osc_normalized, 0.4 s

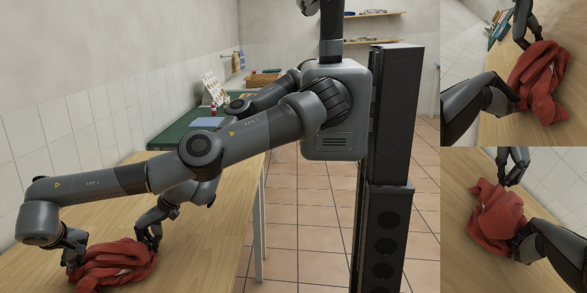R 540 262 20, 0 0 -100, 99 12 0, 0, tips 16 41 124, 24 55 125, 6 53 125, -13 47 121. L 675 414 66, 25 1 -97, -9 100 -2, 0, tips 15 -41 124, 24 -52 125, 6 -53 125, -13 -48 121. Base. Camera 131 971 586, 24 -91 -33, -97 -23 -7

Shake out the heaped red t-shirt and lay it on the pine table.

[-0.015, -0.105, 0.203, 0.000, 0.000, 0.000, 1.00, 0.000, 0.000, 0.000, 0.000, 0.000, 0.000, 0.000, 0.000, 0.000, 0.000, 0.000, 0.000, -0.021, -0.015, 0.170, -0.022, 0.006, 0.078, 1.00, 0.000, 0.000, 0.000, 0.000, 0.000, 0.000, 0.000, 0.000, 0.000, 0.000, 0.000, 0.000, 0.000, 0.000, 0.000]
